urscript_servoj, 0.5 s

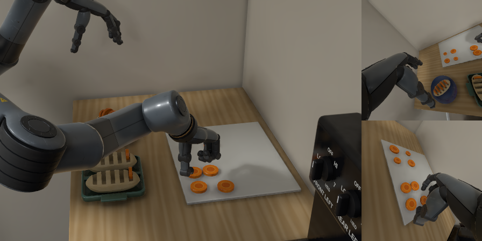R joints 23 70 -47 105 40 -42 33, 589 -330 968, 4 -11 -99, 96 27 0, 30, tips 17 14 108, 27 78 109, 6 44 75, -13 40 67. L joints 31 -6 -32 117 -12 -115 35, 505 6 1187, 0 0 -100, -100 0 0, 96, tips 17 13 122, 29 -106 123, 6 -107 125, -18 -107 121. Torso joints 801. Base. Camera 26 -1090 1637, 48 72 -50, 83 -56 0
servoj([0.3977, 1.2235, -0.8127, 1.8260, 0.6926, -0.7284, 0.5808]) # right
rq_move(175) # right
set_thumb([0.017, 0.014, 0.108]) # right
set_index([0.027, 0.078, 0.109]) # right
set_middle([0.006, 0.044, 0.075]) # right
set_ring([-0.013, 0.040, 0.067]) # right
servoj([0.5486, -0.0969, -0.5641, 2.0355, -0.2159, -2.0125, 0.6162]) # left
rq_move(0) # left
set_thumb([0.017, 0.013, 0.122]) # left
set_index([0.029, -0.106, 0.123]) # left
set_middle([0.006, -0.107, 0.125]) # left
set_ring([-0.018, -0.107, 0.121]) # left
set_torso([0.801])
set_base([0.000, 0.000, 0.0000])

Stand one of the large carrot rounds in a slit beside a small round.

servoj([0.4957, 1.0987, -0.7933, 1.4886, 1.0834, -0.6310, 0.4671]) # right
set_thumb([0.017, 0.014, 0.109]) # right
set_ring([-0.013, 0.040, 0.066]) # right
set_base([0.000, 0.000, 0.0001])
